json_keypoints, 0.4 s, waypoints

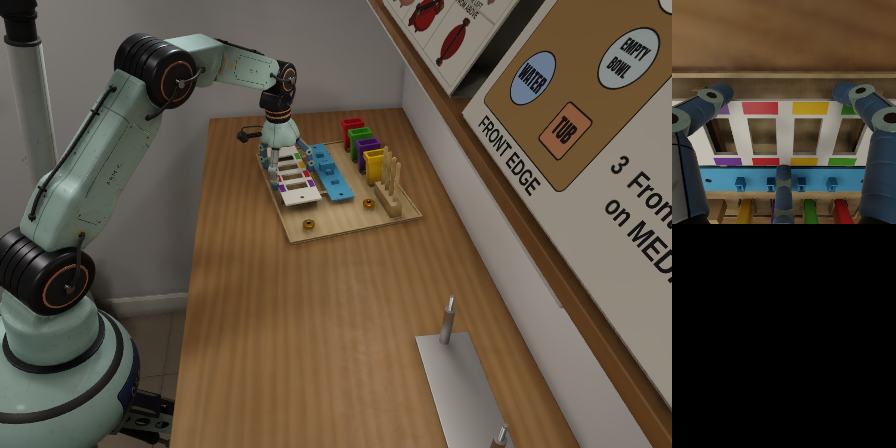R 372 441 39, 1 0 -100, 34 94 0, 109, tips 0 -60 147, 52 28 148, -60 34 146. Base. Camera 355 -693 756, 11 78 -62, 99 -13 0
{"arm": {"points": [370.9, 441.0, 158.8, 349.8, 380.2, 38.7, 393.4, 501.7, 38.9], "thumb": [0.0, -60.1, 147.2], "index": [51.6, 28.4, 147.6], "middle": [-59.6, 34.0, 146.4]}, "base": [0.0, 0.0, 0.000]}

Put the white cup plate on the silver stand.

{"arm": {"points": [396.7, 361.3, 204.2, 377.1, 308.5, 84.0, 417.9, 414.5, 84.4], "thumb": [0.0, -52.0, 147.3], "index": [41.5, 23.6, 147.6], "middle": [-41.7, 24.0, 147.4]}}
